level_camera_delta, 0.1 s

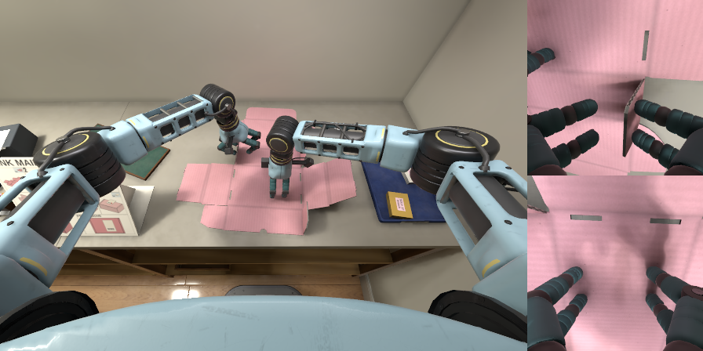R 47 588 343, 0 100 0, -1 0 -100, 71, tips 19 -44 131, 19 43 131, -19 46 131, -19 -43 131. L -67 562 454, 21 97 7, -97 21 8, 33, tips 19 25 109, 19 -24 109, -19 -25 109, -19 26 110. Base. Head 0 58. Camera 605, 0 85 53, 100 0 0

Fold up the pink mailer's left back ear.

R503513500500500500507t500497500i500504500m500501500r500496500 L530512499499502480501t500500500i500499500m500499500r500500500 B500500500
